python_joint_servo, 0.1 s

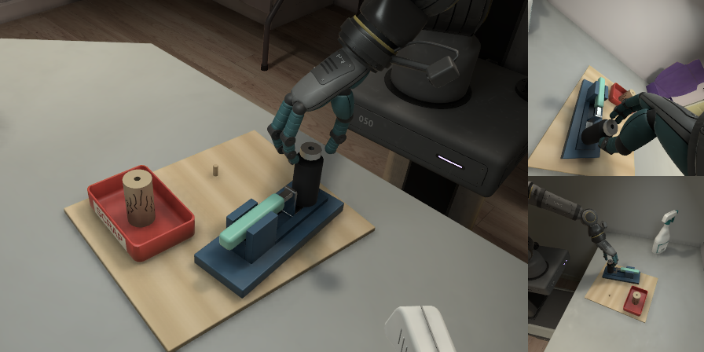R joints -29 3 -14 115 -39 43 71, 477 42 869, -2 -1 -100, 85 -53 -1, 34, tips 13 15 104, 20 62 105, 5 63 106. Torso joints 392. Camera 918 315 1259, -61 -46 -65, -65 76 6
arm.servo_j([-0.498, 0.047, -0.236, 2.010, -0.684, 0.758, 1.246])
arm.gripper.move(0.034)
arm.move_thumb(0.013, 0.015, 0.104)
arm.move_index(0.020, 0.062, 0.105)
arm.move_middle(0.005, 0.063, 0.106)
torso.move(0.392)

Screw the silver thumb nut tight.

arm.servo_j([-0.437, -0.034, -0.311, 2.097, -0.299, 0.466, 0.414])
arm.move_thumb(0.013, 0.016, 0.105)
arm.move_middle(0.005, 0.063, 0.105)
